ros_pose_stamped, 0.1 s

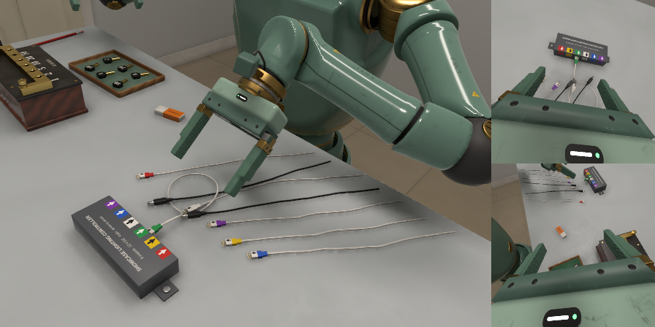R 471 -193 197, 20 74 -64, 98 -18 9, 110. L 576 201 88, 76 0 -65, 0 -100 1, 100. Camera 870 523 442, -60 -51 -62, -69 72 7
right_pose: {position: {x: 0.4710, y: -0.1929, z: 0.1972}, orientation: {x: -0.685, y: -0.593, z: -0.351, w: 0.236}}
right_gripper: {position: 0.1100}
left_pose: {position: {x: 0.5763, y: 0.2008, z: 0.0882}, orientation: {x: 0.909, y: 0.001, z: 0.417, w: 0.003}}
left_gripper: {position: 0.1003}

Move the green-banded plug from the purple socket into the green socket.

right_pose: {position: {x: 0.4712, y: -0.1931, z: 0.1971}, orientation: {x: -0.685, y: -0.593, z: -0.351, w: 0.236}}
left_pose: {position: {x: 0.5687, y: 0.2008, z: 0.0986}, orientation: {x: 0.910, y: 0.001, z: 0.415, w: 0.002}}
